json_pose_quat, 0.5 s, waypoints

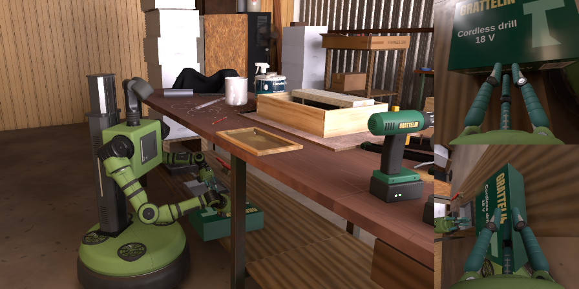R 523 101 176, 22 80 -56, 84 -45 -31, 22. L 328 349 136, 57 -51 -64, -53 -83 18, 22. Camera 997 -1496 993, -32 91 -28, 94 33 -1
{"right": {"position": [0.523, 0.101, 0.176], "rotation": [0.350, -0.790, -0.392, -0.315], "gripper": 0.022}, "left": {"position": [0.328, 0.349, 0.136], "rotation": [0.196, 0.879, -0.219, 0.375], "gripper": 0.022}}

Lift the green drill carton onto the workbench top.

{"right": {"position": [0.546, 0.119, 0.122], "rotation": [0.348, -0.763, -0.406, -0.364]}, "left": {"position": [0.316, 0.375, 0.118], "rotation": [0.236, 0.877, -0.171, 0.382]}}
